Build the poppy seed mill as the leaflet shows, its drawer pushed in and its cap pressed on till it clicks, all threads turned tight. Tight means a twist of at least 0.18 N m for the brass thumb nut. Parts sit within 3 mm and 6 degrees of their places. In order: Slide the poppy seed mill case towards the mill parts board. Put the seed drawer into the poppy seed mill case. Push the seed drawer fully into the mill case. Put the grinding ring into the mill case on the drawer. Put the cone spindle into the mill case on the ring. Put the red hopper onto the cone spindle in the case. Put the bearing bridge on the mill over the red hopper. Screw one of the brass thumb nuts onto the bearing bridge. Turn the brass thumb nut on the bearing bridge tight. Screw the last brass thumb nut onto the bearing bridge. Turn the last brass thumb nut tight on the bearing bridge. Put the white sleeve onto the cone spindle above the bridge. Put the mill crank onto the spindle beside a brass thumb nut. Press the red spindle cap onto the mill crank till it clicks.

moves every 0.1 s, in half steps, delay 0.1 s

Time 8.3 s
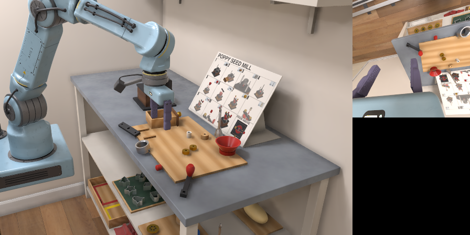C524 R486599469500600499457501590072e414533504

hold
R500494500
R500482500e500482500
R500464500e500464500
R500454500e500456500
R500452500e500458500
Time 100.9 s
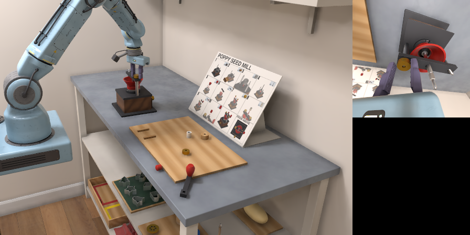C524 R456621629501600499416501554033e428526567

R496500486500398502500
R500500488500404502500
R503500494500438500500
R506500497500476500467
R504500501500494500500
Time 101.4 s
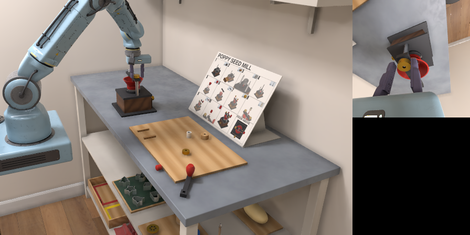C524 R455621626501600498405501470033e433528561

hold
hold
hold
hold
hold
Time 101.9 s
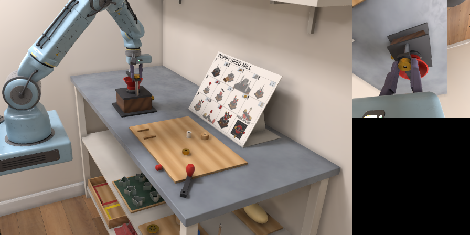C524 R456621626501600498405500467024e433528561

hold
R501500504500540500500
R501500508500580500500
R503500512500600498500
R505502511500608498500e483496522
R507502511500610498500
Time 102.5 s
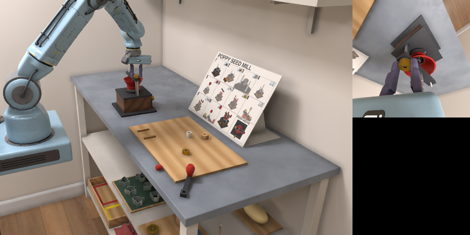C524 R455621628500600498401501515024e430527564

R509502509500610498500
R513502506500610498500
R515502506500614498500
R514502502500616498500
R516502500499616496500
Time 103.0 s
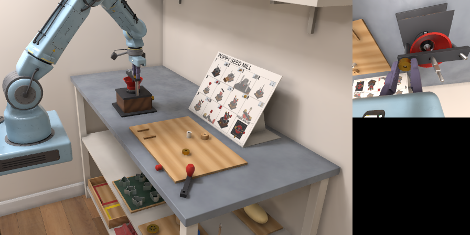C524 R457621630499600500464500593024e425526571

R516502496499618496500e482496518
R515502494500618498500
R513500492502618498500
R513500490502616498500
R510500487502616498500
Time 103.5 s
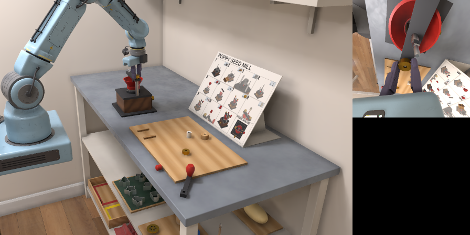C524 R460621630501600500566499575024e419524576

R508500487502618498500
R504500485502614498500
R502500486499616496500e474496515
R500500486500612498500e474496517
R497500490502600498500e474498517
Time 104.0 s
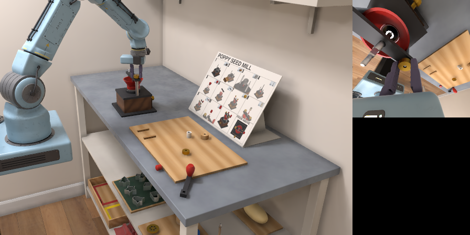C524 R461621627502600500597498478025e412523581

R499500494502566498500
R501500496500524498500
R502500498
hold
R502500500500502498510
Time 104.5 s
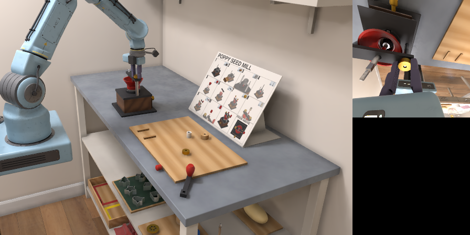C524 R461621625502600500576498435024e409523583

R502500500500502498509
hold
hold
hold
hold
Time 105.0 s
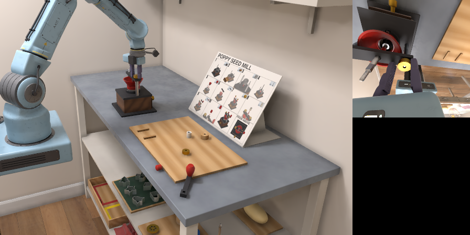C524 R461621625503600500575498434034e408523583

R502494498
R505482493500498500500
R510458483500486500500
R516438468500470500500
R530440438500450502500
R545458412500434502500
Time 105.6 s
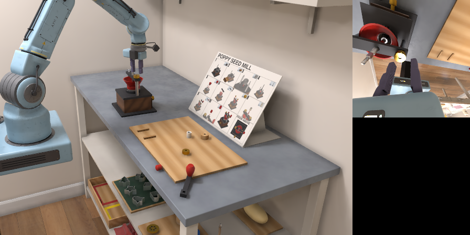C524 R463612621503600500582498443034e407520578

R552488401500428502500
R550508399498422500500
R548522401498418500500
R546530403500416502500
R547536407500416502500
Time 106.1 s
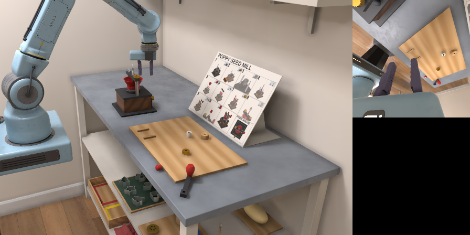C524 R476609596502600501600498509034e415516562

R547540409500412500500
R543544412500412500500
R543546410498412500500
R545548412498414498500e553526439
R545552410500412498500
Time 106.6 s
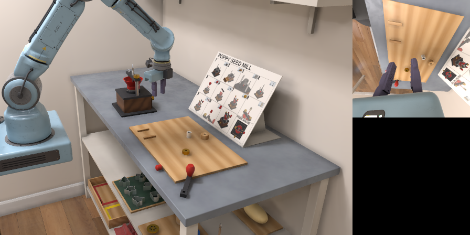C524 R489621571500600501561500579034e428521548

R546558405500412500500
R547562405500414500500
R547564407500422498500
R547566407500428498500
R539562423500446498500
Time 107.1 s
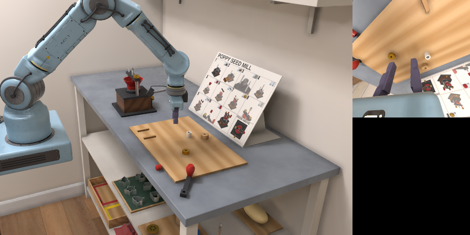C524 R502637546500600500485500599034e443533529

R529554444500466498500
R516540466498482498500
R508528485
R503514496
hold
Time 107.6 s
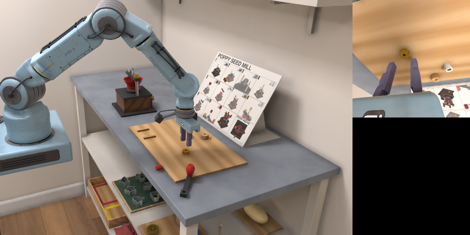C524 R509650532500600499456501590034e451543519

hold
hold
hold
R500510498
R500522498502502500500
R502532498
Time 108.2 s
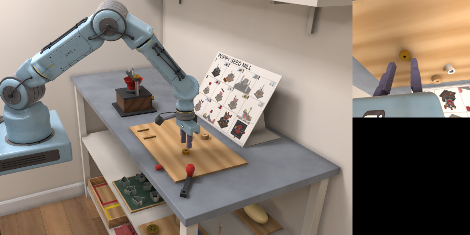C524 R509652532500600499457501590034e452544520

R502536498
R500530500
R500518500
R500508498
R502502498
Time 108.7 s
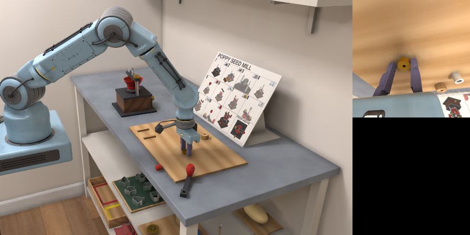C524 R510659531500600500457500590034e455549519

R502500498500500500467
hold
R500500500
hold
hold
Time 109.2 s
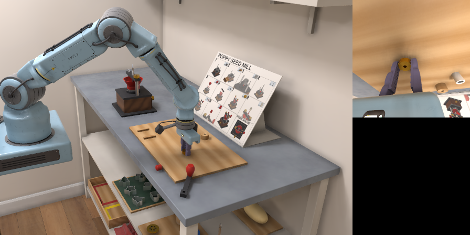C524 R510659531500600500457500590025e455549519

hold
hold
hold
R495488509
R489476522500496500500
R478456547500482500500
